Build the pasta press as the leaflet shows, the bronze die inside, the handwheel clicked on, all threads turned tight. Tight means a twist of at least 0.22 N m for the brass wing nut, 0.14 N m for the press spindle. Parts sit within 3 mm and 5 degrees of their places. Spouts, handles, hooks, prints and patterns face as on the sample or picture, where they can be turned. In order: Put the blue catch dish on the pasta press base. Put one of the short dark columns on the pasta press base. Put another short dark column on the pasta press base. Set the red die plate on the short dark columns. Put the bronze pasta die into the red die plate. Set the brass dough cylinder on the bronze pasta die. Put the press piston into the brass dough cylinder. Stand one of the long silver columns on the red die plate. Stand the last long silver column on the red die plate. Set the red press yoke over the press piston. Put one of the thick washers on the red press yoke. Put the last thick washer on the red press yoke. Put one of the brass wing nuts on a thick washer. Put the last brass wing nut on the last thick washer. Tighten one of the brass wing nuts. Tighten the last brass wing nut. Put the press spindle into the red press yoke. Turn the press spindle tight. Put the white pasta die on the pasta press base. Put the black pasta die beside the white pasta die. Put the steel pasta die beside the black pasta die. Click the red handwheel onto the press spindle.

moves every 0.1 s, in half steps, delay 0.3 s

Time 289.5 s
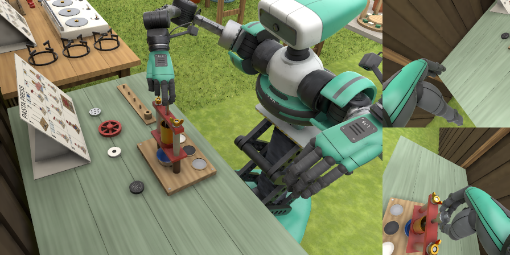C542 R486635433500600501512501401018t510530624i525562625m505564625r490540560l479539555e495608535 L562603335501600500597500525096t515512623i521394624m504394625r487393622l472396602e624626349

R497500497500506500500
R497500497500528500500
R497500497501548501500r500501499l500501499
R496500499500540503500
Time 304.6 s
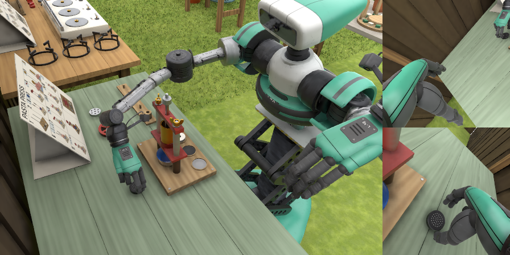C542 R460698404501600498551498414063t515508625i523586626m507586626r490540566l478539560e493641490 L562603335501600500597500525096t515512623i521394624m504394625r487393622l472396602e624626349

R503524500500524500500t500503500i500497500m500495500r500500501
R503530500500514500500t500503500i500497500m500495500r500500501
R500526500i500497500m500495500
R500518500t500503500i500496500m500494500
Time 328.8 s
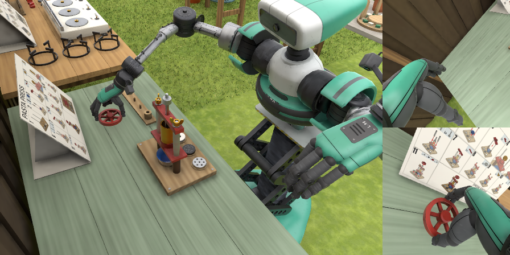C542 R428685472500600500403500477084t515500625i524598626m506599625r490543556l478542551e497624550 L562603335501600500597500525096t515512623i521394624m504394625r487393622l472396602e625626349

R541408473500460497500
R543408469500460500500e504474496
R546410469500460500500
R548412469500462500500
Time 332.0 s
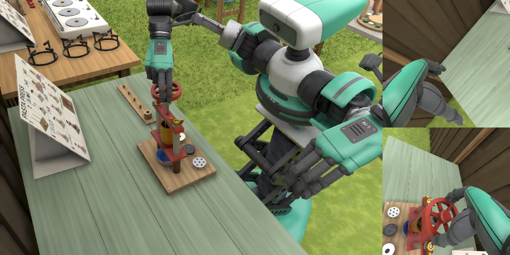C542 R486627434500600501504501400083t516500625i523598626m505598625r490543556l478542551e495607534 L562603335501600500597500525096t515512623i521394624m504394625r487393622l472396602e625626349

Rt503564482m501466495
hold
R501506501
R501514501
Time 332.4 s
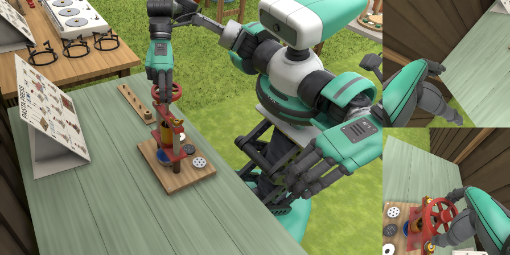C542 R486627433500600501504501400083t516500625i523598625m505598625r490543556l478542551e495607535 L562603335501600500597500525096t515512623i521394624m504394625r487393622l472396602e625626349

R500520500500500503500
R499522501
R500522503
R500528503
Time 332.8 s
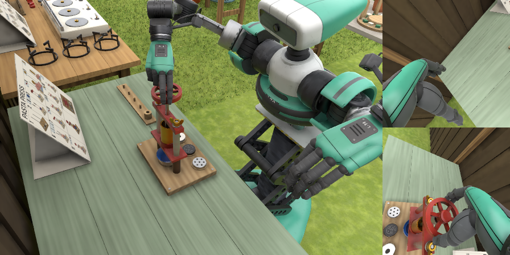C542 R486628433500600501504501400083t513500624i524598626m506598625r490543556l478542551e495608535 L562603335501600500597500525096t515512623i521394624m504394625r487393622l472396602e625626349

R499536501
R499544501t507565482i497465499m499466495
R497546500
R496544501
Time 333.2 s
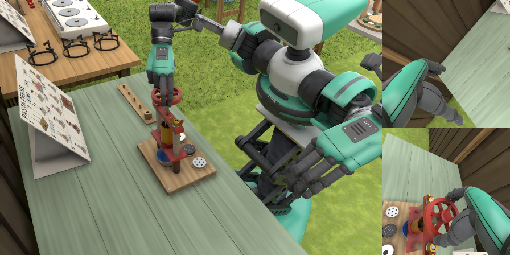C542 R486630433498600499503499400083t513500624i524598625m506599625r490543556l478542551e495609536 L562603335500600500597500525096t515512623i521394624m504394625r487393622l472396602e625626349

hold
hold
R496522501e500498497
R496506501e503490497
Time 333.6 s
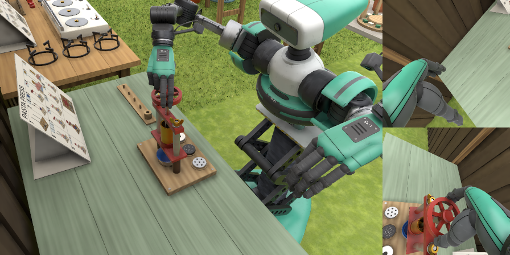C542 R486632433498600498503498400083t511500624i524597625m505598625r490543556l478542551e495610537 L562603335500600500597500525096t515512623i521394624m504394625r487393622l472396602e625626349

R496498501
R499492501
R499490501
hold
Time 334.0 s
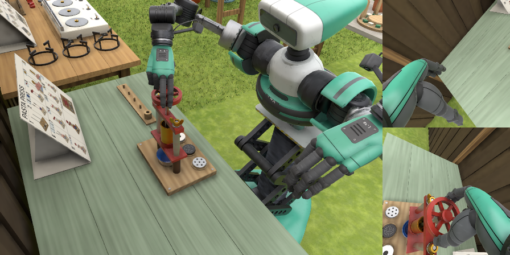C542 R486631433499600499504499400083t512500624i524598625m505598625r490543556l478542551e495609537 L562603335501600500597500525096t515512623i521394624m504394625r487393622l472396602e625627349

hold
hold
R500496503503510500500
R501500501503518500500
R500500503503524500500
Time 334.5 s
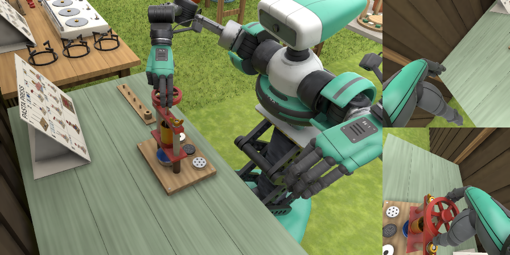C542 R486631433499600499504499400083t513500625i525598625m506598625r490543556l478542551e495609536 L562603335500600500597500525096t515512623i521394624m504394625r487393622l472396602e624626349

R499500501504522501500
R499500501506516500500
hold
hold
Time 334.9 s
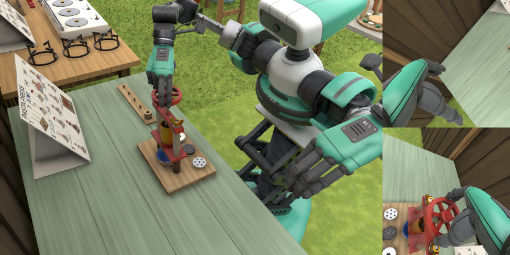C542 R486631433499600499493499400082t511501624i525598625m506598625r490543556l478542551e495608538 L562603335500600500597500525096t515512623i521394624m504394625r487393622l472396602e625626349

R497500503503502500500
Rt511565481
hold
R499500501506508500500
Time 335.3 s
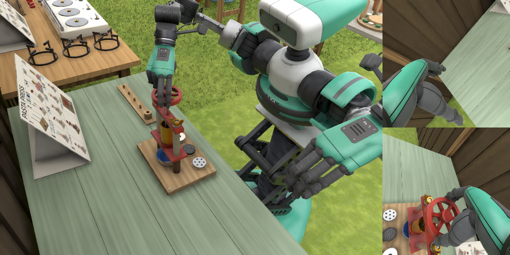C542 R486631433499600499489499401082t510501624i526597625m507599625r490543556l478542551e496607538 L562603335500600500597500525096t515512623i521394624m504394625r487393622l472396602e625626349

R499500501506516500500
R499500501504522499500t512565481
R499500501504524499500
R497500503504522499500
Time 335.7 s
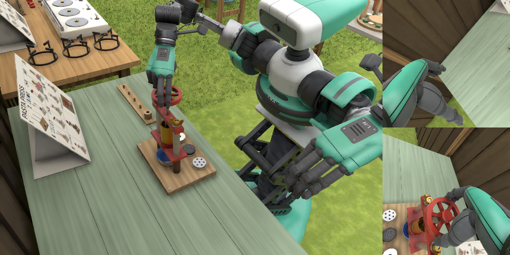C542 R486631433499600499487499401082t509501624i526597625m507599625r490543556l478542551e496607538 L562603335501600500597500525096t515512623i521394624m504394625r487393622l472396602e625626349

Rt518565482
R496500501506510500500
Rt520565481m497465495
hold
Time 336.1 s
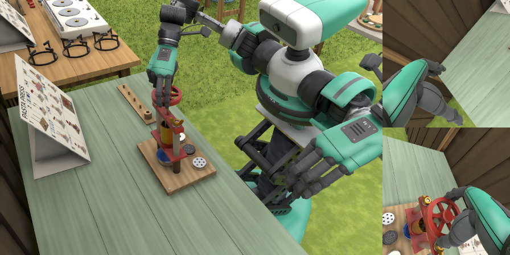C542 R487631433499600498476498403081t505501624i528597625m508599625r490543556l478542551e496606539 L562603335500600500597500525096t515512623i521394624m504394625r487393622l472396602e625626349

Rt515552491i494474501m497473498
Rt504518501i498491501m499491500
R499498501t498499500i501500500m501500500
Rt497499500i500501500m501501500
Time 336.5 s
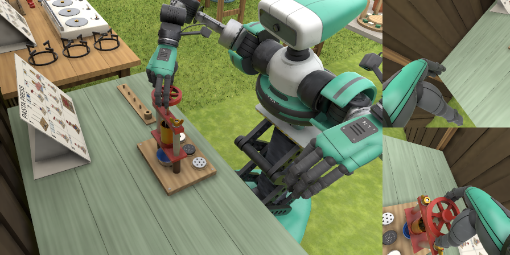C542 R486631433499600499475499403082t509501624i527597625m507599625r490543556l478542551e496606538 L562603335500600500597500525096t515512623i521394624m504394625r487393622l472396602e625626349

Rt498499500i500501500m501502500
Rt499499500i499501500m500502500
Rt501494499i499503500m500505500r500499501l500499501
Rt504490499i497505499m499505500r500499502l500498504
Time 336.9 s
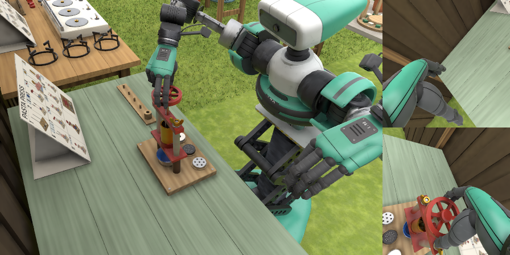C542 R486631433499600500473500404087t508498624i528600625m508601625r490543556l478542551e496606538 L562603335501600500597500525096t515512623i521394624m504394625r487393622l472396602e625626349

Rt506491499i496505499r500498506l500499503
Ri497503500r500499504l501499506
Rt504499500m499500500r500497504
Rr500498503l501499504
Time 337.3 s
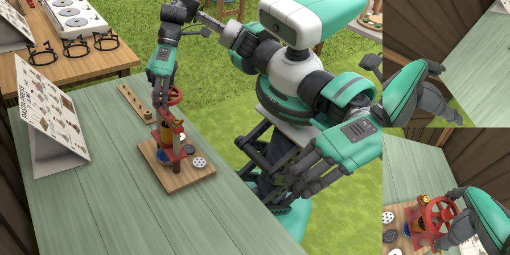C542 R486631434500600501473501404096t509491623i526604624m508606625r490542558l478540553e497605538 L562603335501600500597500525096t515512623i521394624m504394625r487393622l472396602e625626349

Rr500499503l500500502
hold
Rl500500501
R501488501r500501501
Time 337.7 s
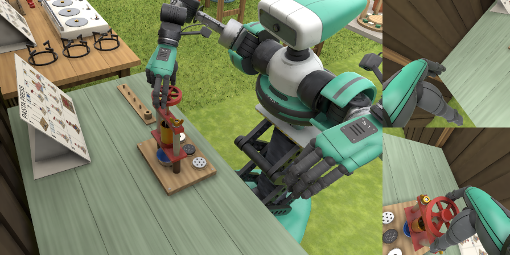C542 R486631434499600501473501404096t514488623i524605625m506607625r490539563l479539559e497605538 L562603335501600500597500525096t515512623i521394624m504394625r487393622l472396602e625626349

R501466501r500501501e506484494
R497446511r500501501e508480500
R488434531r500500501e511484511
R477438559e514496534
R467452583
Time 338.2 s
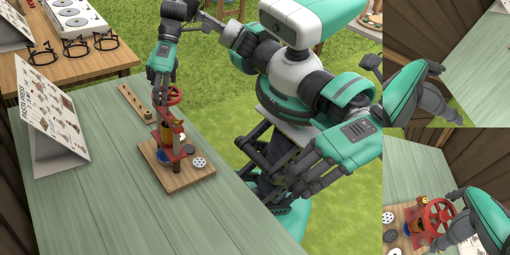C542 R486627434499600501473501404096t515488623i524605625m506607625r490540565l479539560e497604537 L562603335501600500597500525096t515512623i521394624m504394625r487393622l472396602e625626349

R460462599
R458466603
R460468601
R461470600e521516547
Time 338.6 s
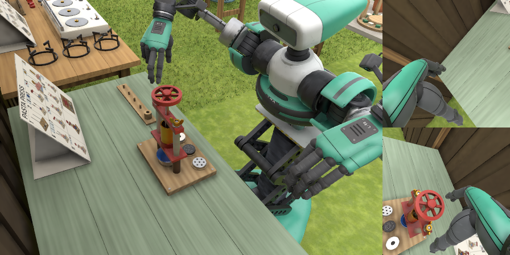C542 R481616446499600501473501404096t515488623i524605625m506607625r490540566l479539560e500603543 L562603335500600500597500525096t515512623i521394624m504394625r487393622l472396602e625626349

R465482587
R474500565
R486512537
R493510515
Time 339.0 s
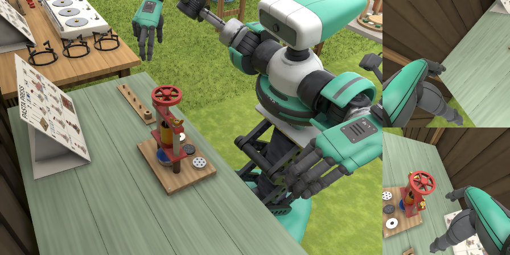C542 R473610467499600500473500404096t515488623i524605625m506607625r490540566l479539560e503608553 L562603335500600500597500525096t515512623i521394624m504394625r487393622l472396602e625626349

hold
hold
hold
hold
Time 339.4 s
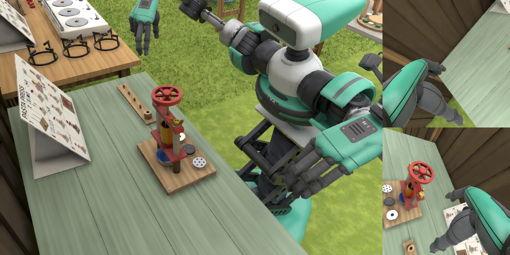C542 R470612474499600501473501404096t515488623i524605625m506607625r490540566l479539560e505611558 L562603335501600500597500525096t515512623i521394624m504394625r487393622l472396602e624626349

hold
hold
hold
hold
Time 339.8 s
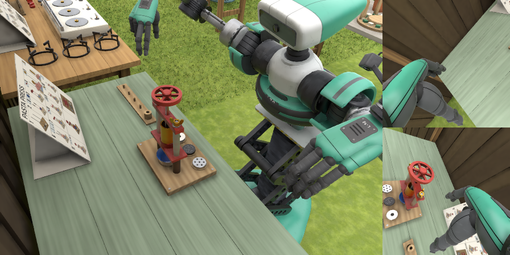C542 R470611474499600501473501404096t515488623i524605625m506607625r490540566l479539560e505611558 L562603335501600500597500525096t515512623i521394624m504394625r487393622l472396602e624626349

hold
hold
hold
hold
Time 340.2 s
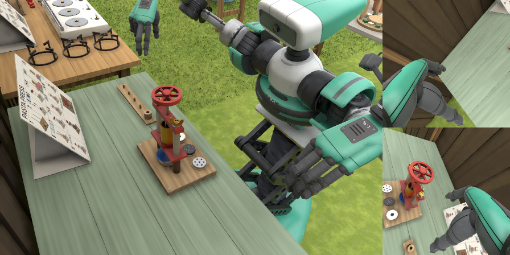C542 R470611474499600501473501404096t515488623i524605625m506607625r490540566l479539560e505611558 L562603335501600500597500525096t515512623i521394624m504394625r487393622l472396602e624626349

hold
hold
hold
hold
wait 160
done
